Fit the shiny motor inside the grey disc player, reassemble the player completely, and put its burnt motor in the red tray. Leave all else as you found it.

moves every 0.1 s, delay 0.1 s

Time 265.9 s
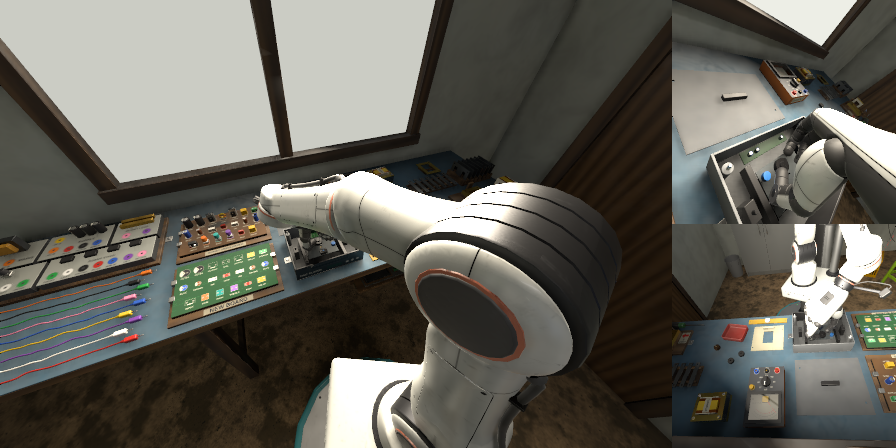C546 R483645372500600500563500578010t524544654i524591657m509561605r486557594l470555584e525535272 E504545

Ri500496500
Rt500501501i501496500
Rt500502501i501496500
Ri500500499
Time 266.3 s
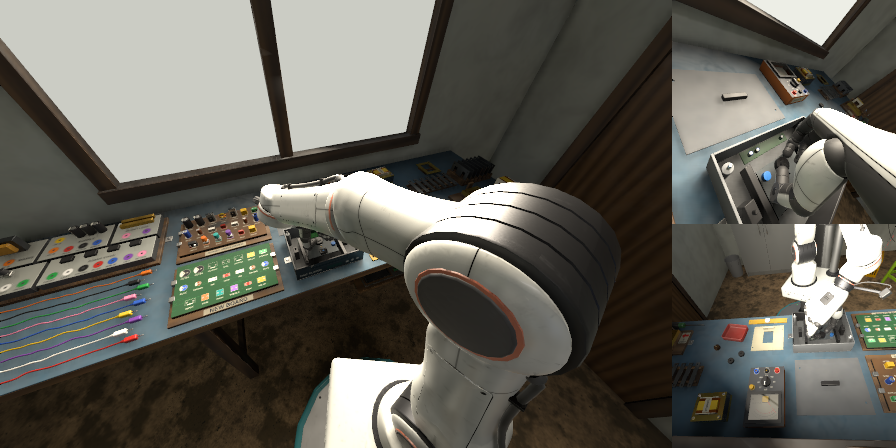C546 R483645372500600500563500578007t524546654i525587657m509561605r486557594l470555584e525535272 E504545

Rt500502501
Rt500502501
Rt500502501
Rt500502501
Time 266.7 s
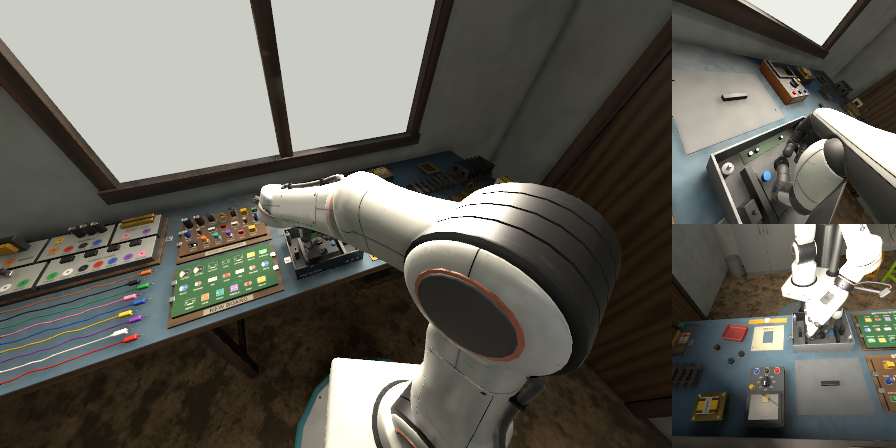C546 R483645372500600500563500578003t524550654i525588656m509562605r486557594l470555584e525535272 E504545

Rt500502501
Rt500502501
hold
Rt500499500i500499500
R502501499t501501498i501496498m500500497r500501497l500501498
Rt501504497i501493497m500499495r500500496l501500496
Rt501505498r500500496l501501496
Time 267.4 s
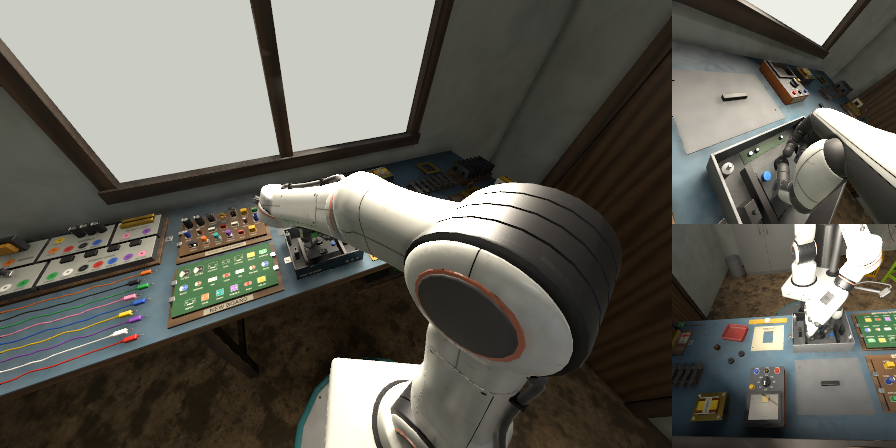C546 R483645372500600500563500578002t524552654i525588656m509562605r486557593l470556584e525535272 E504545

Rm500500495r500500496l501501496
Rm500500495r500500496l501501496
Rr499500496l500501497
Rm500500496r499501496l500500497
